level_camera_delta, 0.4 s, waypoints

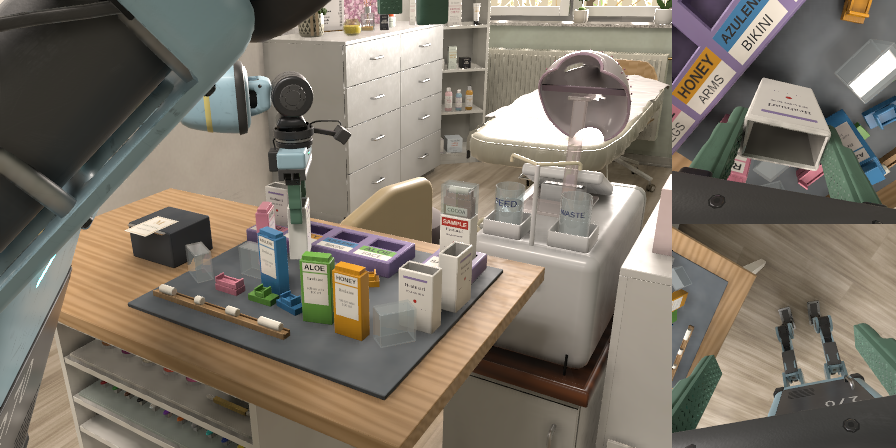R 55 28 529, 0 100 0, 17 0 -99, 110. L -82 404 1091, 0 100 0, -6 0 -100, 58. Base. Camera 534, -1 37 93, 100 4 0

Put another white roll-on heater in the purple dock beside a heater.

R500500500 L510492559500447500497 B500500500
